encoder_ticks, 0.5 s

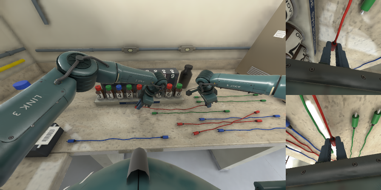R joints 97 52 -114 91 -108 89 -49, 494 -407 41, 0 -48 -88, 100 0 1, 12. L joints 99 -10 -120 64 -81 92 -19, 491 10 44, 5 47 -88, -100 -2 -7, 12. Torso joints 437. Base. Camera 114 -3 462, 75 -2 -66, -3 -100 0
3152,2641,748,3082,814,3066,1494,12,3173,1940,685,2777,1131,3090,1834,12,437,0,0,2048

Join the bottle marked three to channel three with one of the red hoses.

3202,2677,882,3180,953,3041,1687,0,3307,2212,750,3086,1100,2941,2068,0,437,0,0,2048
